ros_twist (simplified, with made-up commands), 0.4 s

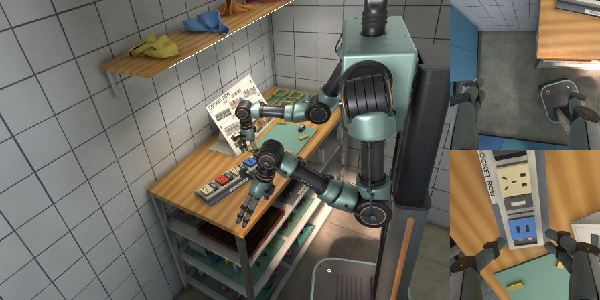R 528 -236 85, 0 0 -100, 76 -65 0, 65, tips 0 -41 146, 12 41 147, -12 40 147. L 384 249 216, 29 0 -96, -35 -93 -11, 126, tips 0 75 145, 12 -74 147, -12 -74 147. Base. Camera 134 1017 1011, 32 -77 -56, -95 -28 -15

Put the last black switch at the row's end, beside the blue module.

right_twist: {linear: {x: -0.122, y: -0.207, z: 0.002}, angular: {x: 0.00, y: -0.01, z: -0.72}}
right_gripper: {position: 0.065}
right_thumb: {thumb_x: 0.000, thumb_y: 0.000, thumb_z: 0.000}
right_index: {index_x: 0.000, index_y: 0.000, index_z: 0.000}
right_middle: {middle_x: 0.000, middle_y: 0.000, middle_z: 0.000}
left_twist: {linear: {x: -0.001, y: -0.001, z: 0.000}, angular: {x: 0.00, y: 0.00, z: 0.00}}
left_gripper: {position: 0.126}
left_thumb: {thumb_x: 0.000, thumb_y: 0.000, thumb_z: 0.000}
left_index: {index_x: 0.000, index_y: 0.000, index_z: 0.000}
left_middle: {middle_x: 0.000, middle_y: 0.000, middle_z: 0.000}
cmd_vel: {linear: {x: 0.000, y: 0.000}, angular: {z: 0.000}}
